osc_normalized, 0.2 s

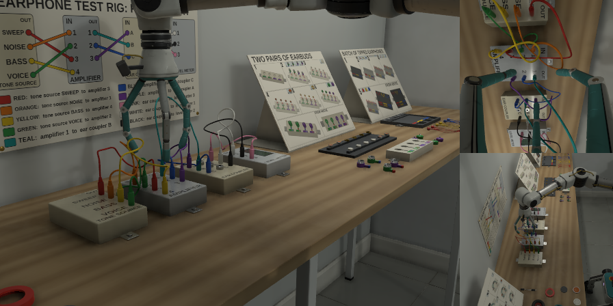R 766 -106 92, 0 -1 -100, 84 -54 0, 99, tips 0 -56 199, 49 28 199, -48 28 200. Base. Camera 66 516 318, 62 -75 -25, -77 -64 0

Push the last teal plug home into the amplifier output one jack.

[-0.002, -0.002, 0.029, 0.000, 0.000, 0.000, -0.14, 0.000, 0.000, 0.000, 0.000, 0.000, 0.000, 0.000, 0.000, 0.000, 0.000, 0.000, 0.000]
